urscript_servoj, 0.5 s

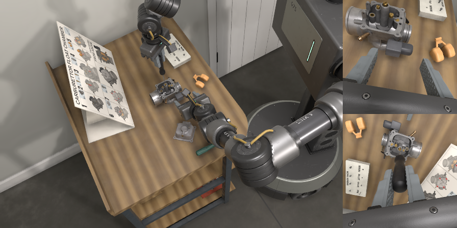R joints 127 7 -130 86 -57 39 -146, 575 -127 1026, 0 0 -100, 73 68 0, 19. L joints 93 21 -126 105 0 -7 -93, 517 -48 858, 17 -80 -57, -98 -21 0, 68. Torso joints 672. Base. Camera 623 654 1989, -3 -50 -86, -96 26 -12
servoj([2.2237, 0.1251, -2.2771, 1.5024, -1.0025, 0.6871, -2.5509]) # right
rq_move(210) # right
servoj([1.6173, 0.3583, -2.1940, 1.8368, -0.0059, -0.1180, -1.6176]) # left
rq_move(97) # left
set_torso([0.672])
set_base([0.000, 0.000, 0.0000])

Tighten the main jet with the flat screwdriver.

servoj([2.2238, 0.1260, -2.2774, 1.5023, -1.0024, 0.6874, -2.5511]) # right
rq_move(255) # right
servoj([1.5866, 0.3144, -2.1830, 1.7899, -0.0067, -0.1306, -1.6105]) # left
set_base([0.000, 0.000, 0.0001])
